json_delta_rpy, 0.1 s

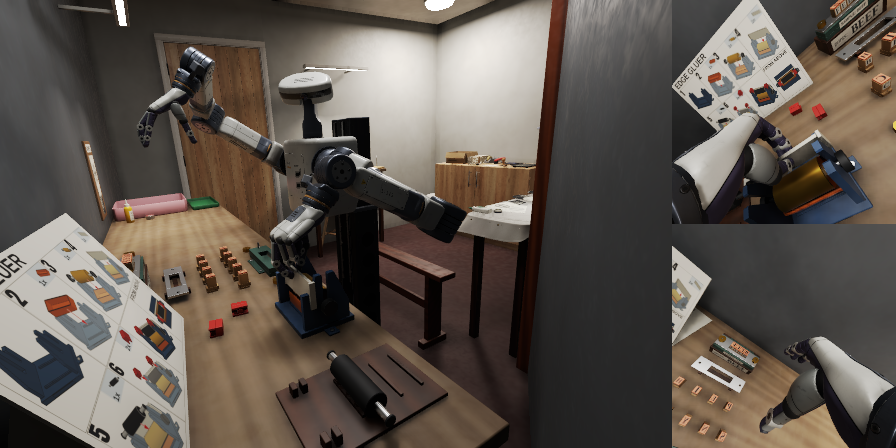R 516 72 382, 0 0 -100, 100 0 0, 96, tips 15 -12 123, 21 106 124, 4 106 125, -13 107 122, -28 104 102. L 361 490 105, 2 1 -100, -100 0 -2, 1, tips 15 -37 123, 23 -53 125, 7 -53 125, -10 -43 56, -22 -42 51. Base. Camera 584 1089 370, -47 -84 -26, -86 50 -6

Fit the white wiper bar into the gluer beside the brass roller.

{"left": {"position": {"x": 0.1, "y": 0.1, "z": -1.9}, "grip": 0.00}}
